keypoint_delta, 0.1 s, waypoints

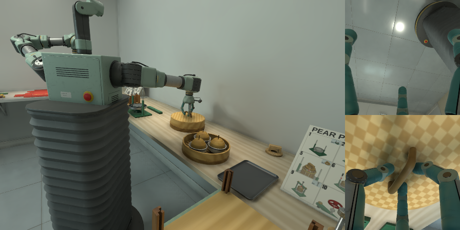R 141 387 1260, 0 100 0, -80 0 -60, 33, tips 0 -24 147, 22 13 146, -21 12 147. L -641 140 1191, 0 100 0, 99 0 -15, 142, tips 0 82 147, 71 -41 147, -71 -41 147. Base. Camera 490, 2 30 95, 100 -5 0

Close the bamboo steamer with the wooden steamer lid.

R499500500492500492510500507t500506500i495497500m506496500 L500500500 B500500500
